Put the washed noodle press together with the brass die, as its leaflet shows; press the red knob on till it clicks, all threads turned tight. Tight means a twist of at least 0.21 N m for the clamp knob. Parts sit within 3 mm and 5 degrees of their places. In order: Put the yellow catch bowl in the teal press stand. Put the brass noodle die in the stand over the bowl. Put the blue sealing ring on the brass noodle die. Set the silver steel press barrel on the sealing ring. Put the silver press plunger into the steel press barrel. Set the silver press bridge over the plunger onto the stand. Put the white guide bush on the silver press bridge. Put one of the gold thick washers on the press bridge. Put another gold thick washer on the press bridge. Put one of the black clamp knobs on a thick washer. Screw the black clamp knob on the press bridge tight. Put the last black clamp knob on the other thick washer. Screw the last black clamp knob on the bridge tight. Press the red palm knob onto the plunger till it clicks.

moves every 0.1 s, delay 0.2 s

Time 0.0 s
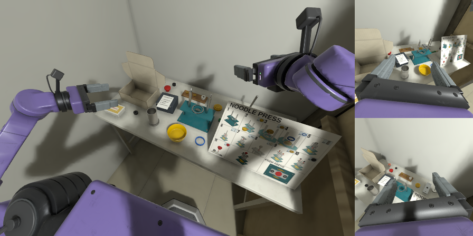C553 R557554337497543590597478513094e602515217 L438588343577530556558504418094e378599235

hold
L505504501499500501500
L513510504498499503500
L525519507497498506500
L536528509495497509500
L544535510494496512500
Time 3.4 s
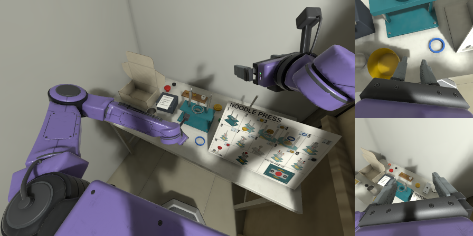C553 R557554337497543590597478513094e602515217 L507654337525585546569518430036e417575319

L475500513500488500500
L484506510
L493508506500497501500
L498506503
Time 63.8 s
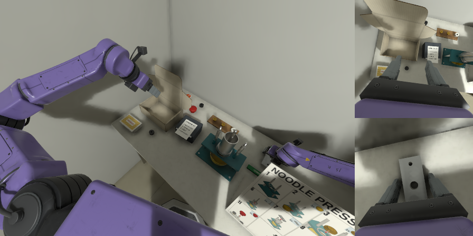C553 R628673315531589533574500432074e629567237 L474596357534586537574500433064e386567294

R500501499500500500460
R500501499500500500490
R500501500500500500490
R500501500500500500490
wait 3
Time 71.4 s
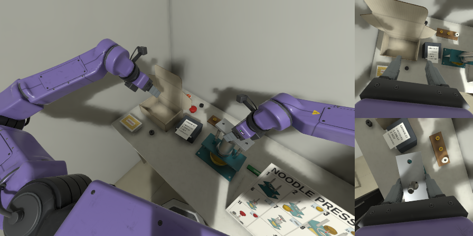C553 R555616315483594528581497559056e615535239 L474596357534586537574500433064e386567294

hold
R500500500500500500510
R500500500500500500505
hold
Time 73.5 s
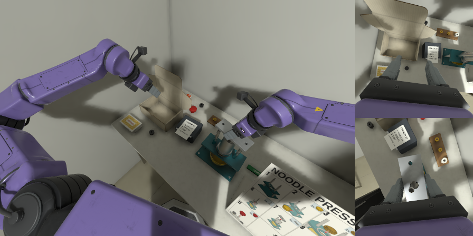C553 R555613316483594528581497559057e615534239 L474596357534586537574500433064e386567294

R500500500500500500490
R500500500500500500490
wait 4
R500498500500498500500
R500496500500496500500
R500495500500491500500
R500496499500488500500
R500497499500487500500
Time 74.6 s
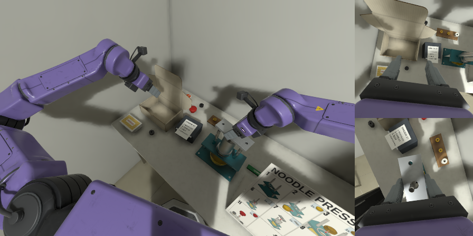C553 R554613316482594527579498562056e615535239 L474596357534586537574500433064e386567294

R500498499500489500500
R500499499500493500500
R500499499500496500500
hold
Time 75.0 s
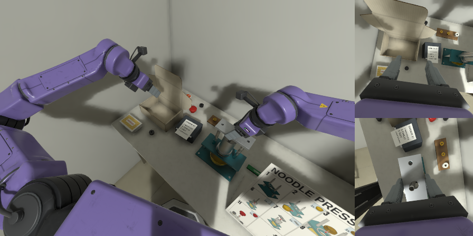C553 R554612315478595524569498572056e616536239 L474596357534586537574500433064e385567294

hold
R500499500
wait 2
R500501500
R499503500
R499505500
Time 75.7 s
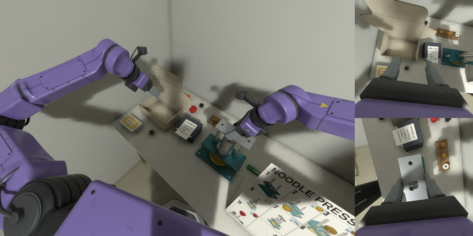C553 R554612315477595524568498574056e617537239 L474596357534586537574500433064e386567294

R500506500
R500506499
R500506499
R500506499
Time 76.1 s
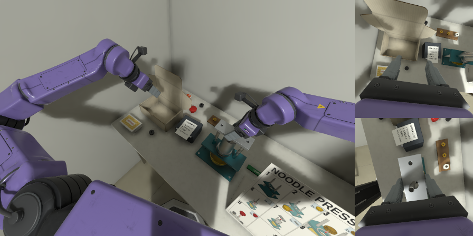C553 R554613315477595524568498574056e617537239 L474596357534586537574500433064e386567294

R500506500
R500506500
R500506500
R500507500
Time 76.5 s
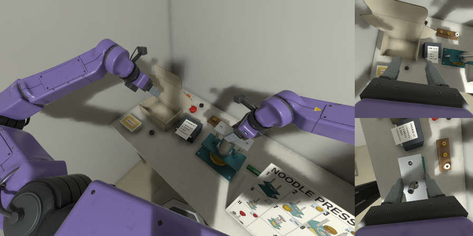C553 R554615315477595524568498574056e617538240 L474596357534586537574500433064e386567294

R500506500
R500504500
hold
hold
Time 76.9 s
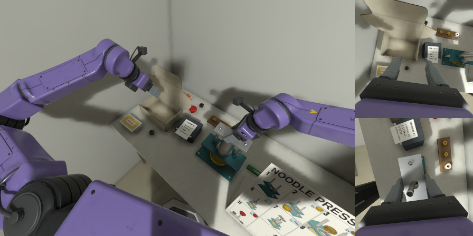C553 R554618315477595524568498574056e617539241 L474596357534586537574500433064e386567294

hold
R500500499500500500510
R500500499500500500506
hold
hold
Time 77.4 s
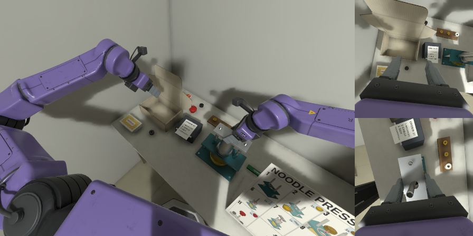C553 R554619315477595524568498574056e617539241 L474596357534586537574500433064e386567294

R501498500
R502491498
R504480496
R504467494500503501500
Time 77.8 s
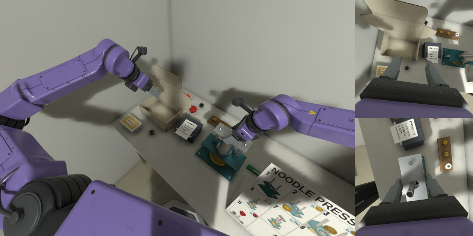C553 R554619315477595524568498574062e617539241 L474596357534586537574500433064e386567294

R503457495501506501500
R505452504502512502500
R509455515503516502500
R516470527504519502500
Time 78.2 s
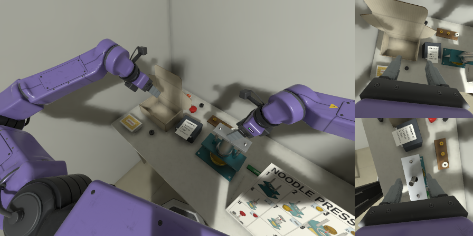C553 R556607314478594525571498571062e618537236 L474596357534586537574500433064e385567294

R522490535504520502497e493494506
R527514538504520502500
R528531537504520502500
R526544533504518501500
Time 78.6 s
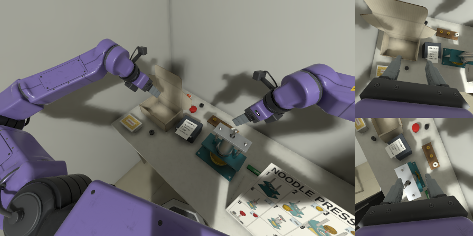C553 R561598323482592534585497553059e617533234 L474596357534586537574500433064e386567294

R524551530504516501497
R522555527504514501500
R521557526503513501500
R521558524504514501500
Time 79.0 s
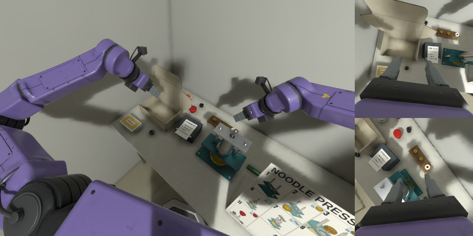C553 R570613335488591541594497534056e615536241 L474596357534586537574500433064e386567294

R520558523504515501496
R520558523504516502500
R519557523504516502500
R518557522504516502500
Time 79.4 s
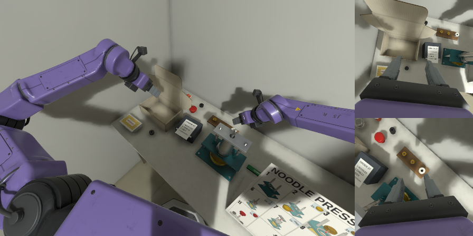C553 R577632343494589545599498517052e614543250 L474596357534586537574500433064e386567294

R516554520504514501500
R511544515
R506532510502504500500
R502518505
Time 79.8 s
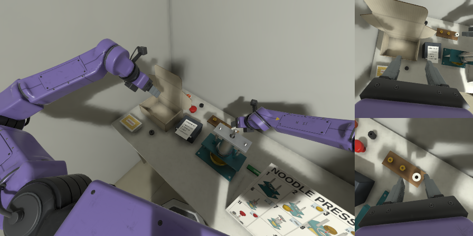C553 R584651351501587549600500498052e611554260 L474596357534586537574500433064e386567294

R501509502
hold
R499501500500500500500
hold
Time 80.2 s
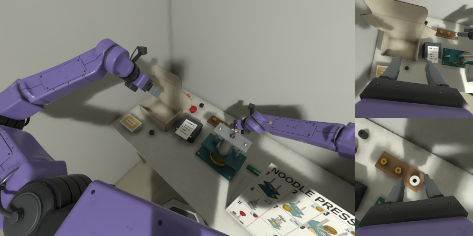C553 R585658353502587550600500496052e609559264 L474596357534586537574500433064e386567294

hold
hold
R500505501
R500511503
R500517504
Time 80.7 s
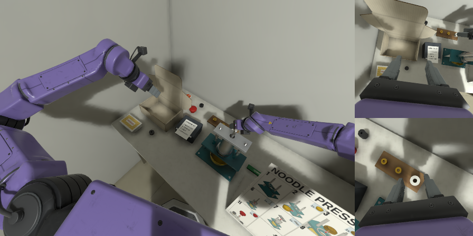C553 R584658353502587550600500496052e609560264 L474596357534586537574500433064e386567294

R500519505e493512509
R501517504
R500515503
R500509502
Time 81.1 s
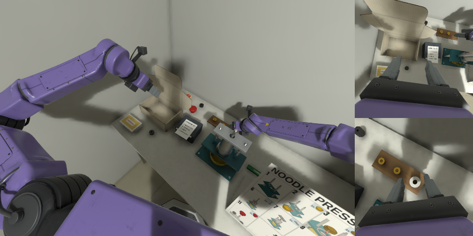C553 R584663354502587550600500496052e608563266 L474596357534586537574500433064e386567294

R500505501
hold
hold
R500500500500500500460
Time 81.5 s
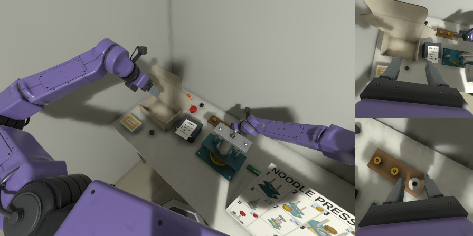C553 R584667355502587550600500496052e607565267 L474596357534586537574500433064e386567294

R500500500500500500460
R500500500500500500460
R500500500500500500490
R500500500500500500490
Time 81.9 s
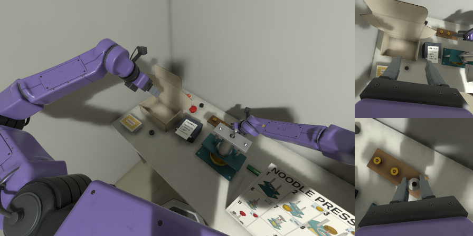C553 R584667355502587550600500496030e607566267 L474596357534586537574500433064e386567294

R500500500500500500490
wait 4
R500491500
R499481499
R497467496
R495458492
R491450488
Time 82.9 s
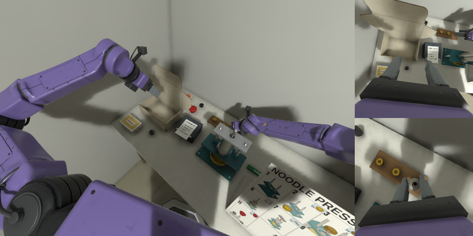C553 R584663355502587550600500496030e607564267 L474596357534586537574500433064e386567294

R489445484
R486442482
R486441480
R485442480
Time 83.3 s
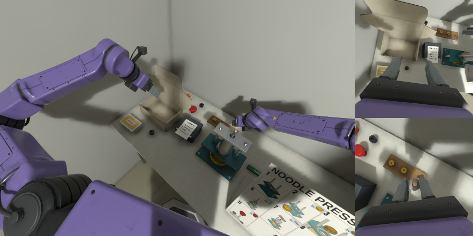C553 R581646351502586550600500496030e610553261 L474596357534586537574500433064e386567294

R485442479
R484443478e499468473
R483443477
R481445475
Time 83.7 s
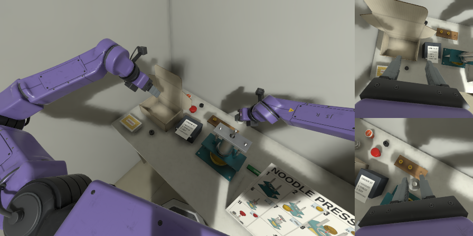C553 R576626344502586550600500496030e611541252 L474596357534586537574500433064e386567294

R480446473
R478448471
R477450468
R474455465
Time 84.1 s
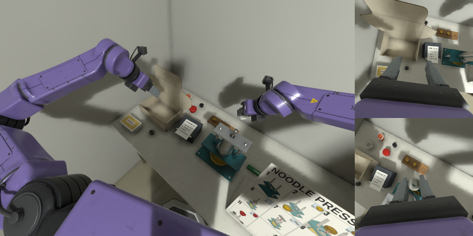C553 R570606335502586550600500496030e611531242 L474596357534586537574500433064e386567294

R472462462
R474478464
R477494468
R484508477
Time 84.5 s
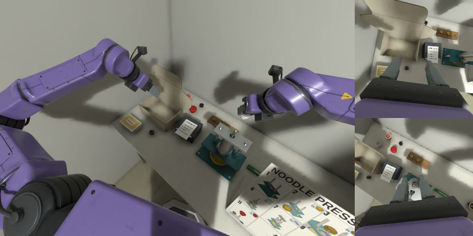C553 R562593325502586550600500496030e610525232 L474596357534586537574500433064e386567294

R490514486
R496515493
R498515497
R499510499
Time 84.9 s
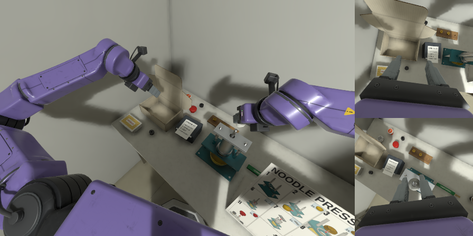C553 R556593316502587550600499496030e609523229 L474596357534586537574500433064e386567294

R500506500
hold
hold
hold
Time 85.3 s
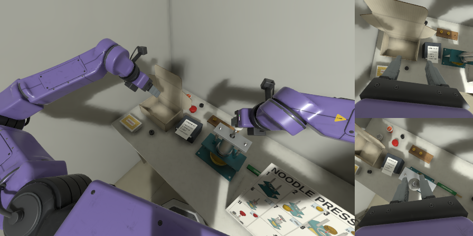C553 R555597315502587550600500497030e609523230 L474596357534586537574500433064e386567294

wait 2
R500501499
R500504499
R500506499
R500507499
R500507500
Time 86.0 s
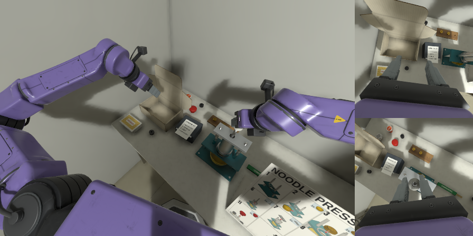C553 R555597315502587550600500496030e610523230 L474596357534586537574500433064e386567294

R500507500e496498502
R500507500e496498502
R500506500e497498502
R501506500e500501503
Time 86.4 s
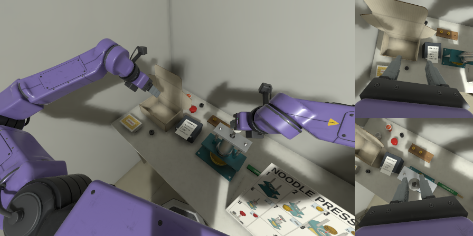C553 R555600315502587550600500496030e609524231 L474596357534586537574500433064e386567294

R501507501
R501507501
R501507501
R500507501
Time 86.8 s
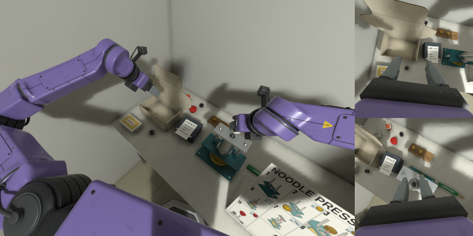C553 R556602315502587550600500496030e609523232 L474596357534586537574500433064e386567294

R500507500
R500507500
R501507501
R501507501
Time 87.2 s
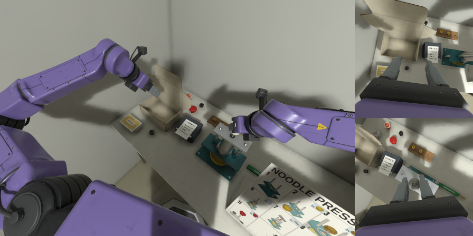C553 R556605315502587550600500496030e609524233 L474596357534586537574500433064e386567294

R501507501
R501507501
R501507500
R501507500
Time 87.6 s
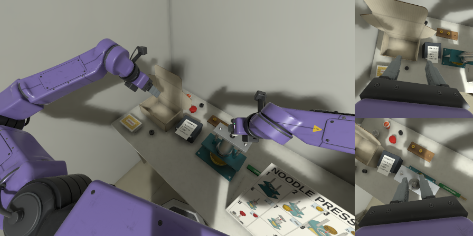C553 R556607316502587550600500496030e609524234 L474596357534586537574500433064e386567294

R501507500
R500507501
R500507501
R500507500
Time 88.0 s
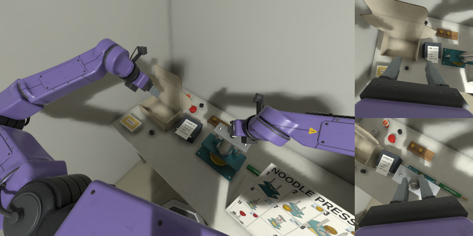C553 R556610316502587550600500496030e609525235 L474596357534586537574500433064e386567294

R500507500
R500507500
R500507500
R500507500
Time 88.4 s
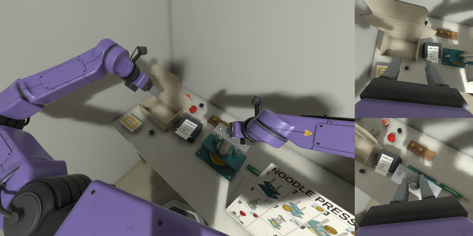C553 R556612316502587550600500496030e609526237 L474596357534586537574500433064e386567294

R500506500
hold
hold
hold
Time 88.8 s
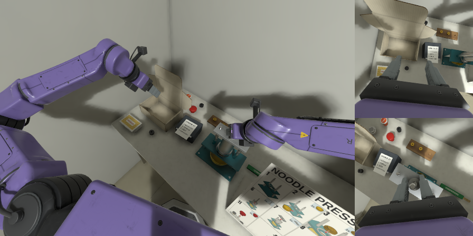C553 R556615316502587550600500496030e608526238 L474596357534586537574500433064e386567294

R500500500500500500510
R500500500500500500507
hold
hold
R500499499
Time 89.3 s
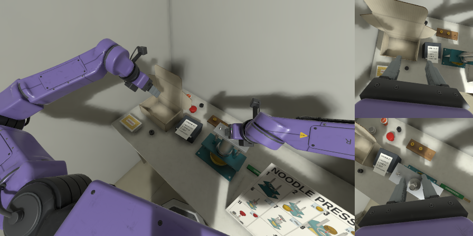C553 R556615316502587550600500496037e608526238 L474596357534586537574500433064e386567294

R500492495
R499482492
R497469497500499500500
R494461509501497500500
R492469530501494500500
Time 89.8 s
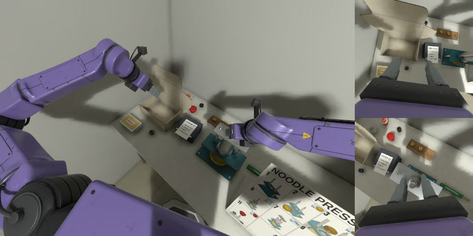C553 R556613315502587550600500497037e609526236 L474596357534586537574500433064e386567294

R493487548501492500500
R496511557501491500500
R501529558501490500500
R505542552502491500500
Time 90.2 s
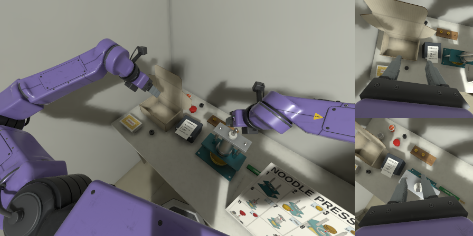C552 R554602320500586551600499501037e608525238 L474596357534586537574500433064e386567295

R507548548502492501500
R508551544502494501500e493532538
R508552543502494500500
R508553542502494500500
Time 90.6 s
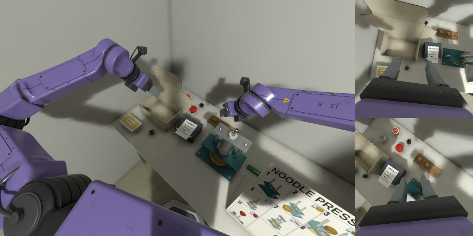C553 R554614341494586551599500513037e605533252 L474596357534586537574500433064e386567294

R509554541502494500500
R509554540502493501500
R510555540502493500500
R509554539502493500500
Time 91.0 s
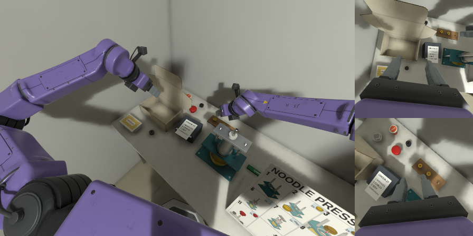C553 R557632356490585551598500520037e602546264 L474596357534586537574500433064e386567294

R507553537502493500500
R505545528
R503535519
R501521510
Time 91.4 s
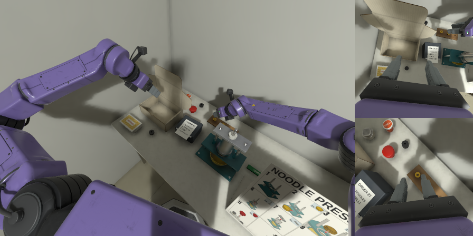C553 R560651370485585551596500528037e598565273 L474596357534586537574500433064e386567294

R500511504
R500504501501500500500
hold
hold
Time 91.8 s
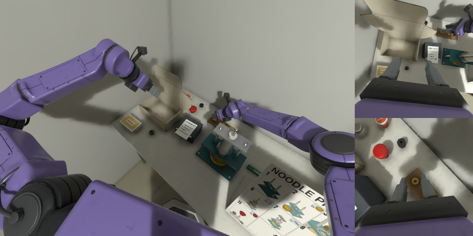C553 R560660375484584551595500530037e594575276 L474596357534586537574500433064e386567294

hold
R500508502
R499516505
R499521506
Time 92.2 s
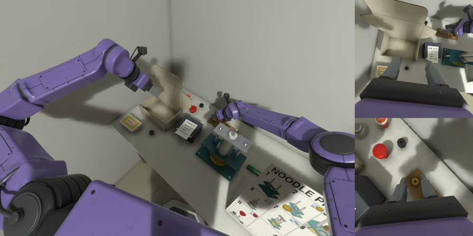C553 R560660375484584552595500530037e594575276 L474596357534586537574500433064e386567294

R499519506
R500514504
hold
hold
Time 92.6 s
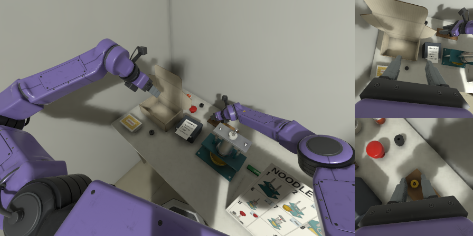C553 R560667377484584552595500530037e591581277 L474596357534586537574500433064e386567294

hold
R500501500500500500463
hold
hold
hold
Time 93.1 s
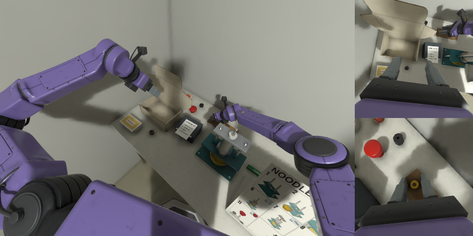C553 R560668377484584552595500530026e590583278 L474596357534586537574500433064e386567294

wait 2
R500490499
R499480498
R498466493
R496458486
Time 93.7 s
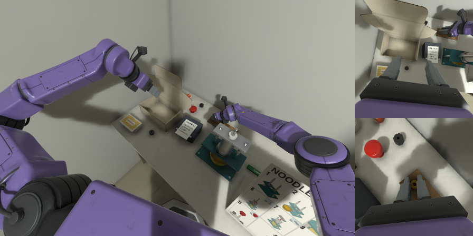C553 R560667377484584552595500530020e590582277 L474596357534586537574500433064e386567294

R494450478
R492447472e519448484
R491445468e517446480
R490445466
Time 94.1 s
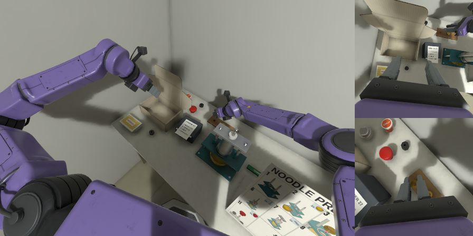C553 R559652372484584552595499530020e596570275 L474596357534586537574500433064e386567294

R490445466
R490445466
R490445465
R490446463
